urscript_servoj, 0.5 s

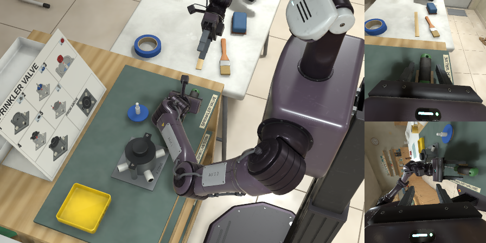R joints 95 82 -122 91 -42 66 -67, 413 -304 231, -1 93 -37, 0 -37 -93, 56. L joints 38 -1 -68 60 -42 -10 -157, 424 -247 44, -1 -76 -64, -100 1 0, 56. Torso joints 817. Base. Camera 91 801 1434, 19 -55 -81, -94 -35 1
servoj([1.6571, 1.4296, -2.1276, 1.5967, -0.7278, 1.1546, -1.1727]) # right
rq_move(124) # right
servoj([0.6660, -0.0213, -1.1805, 1.0419, -0.7362, -0.1707, -2.7438]) # left
rq_move(124) # left
set_torso([0.817])
set_base([0.000, 0.000, 0.0000])

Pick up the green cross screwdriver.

servoj([1.6570, 1.4298, -2.1271, 1.5975, -0.7271, 1.1541, -1.1719]) # right
servoj([0.6910, -0.0727, -1.2440, 0.9445, -0.6835, -0.1156, -2.7397]) # left
set_base([0.000, 0.000, 0.0001])
